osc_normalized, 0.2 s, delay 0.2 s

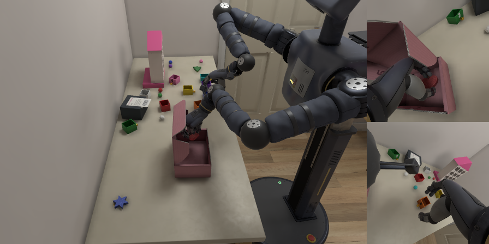R 404 -217 183, 13 -11 -99, 74 -65 17, 55, tips 15 12 124, 24 81 125, 6 82 125, -10 40 66, -21 39 60. L 536 -56 78, -1 1 -100, -98 -19 0, 31, tips 15 -20 124, 23 -65 125, 6 -68 125, -10 -43 56, -22 -42 51. Base. Camera 699 831 849, -11 -78 -62, -99 16 -2

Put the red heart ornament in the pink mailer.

[0.000, 0.000, 0.000, 0.000, 0.000, 0.000, -0.15, 0.000, 0.000, 0.000, 0.000, 0.000, 0.000, 0.000, 0.000, 0.000, 0.000, 0.000, 0.000, 0.000, 0.000, 0.000, 0.001, -0.001, -0.164, 0.000, 0.000, 0.000, 0.67, 0.000, 0.000, 0.000, 0.000, 0.000, 0.000, 0.000, 0.000, 0.000, 0.000, 0.000, 0.000, 0.000, 0.000, 0.000, 0.000, 0.000, 0.000]
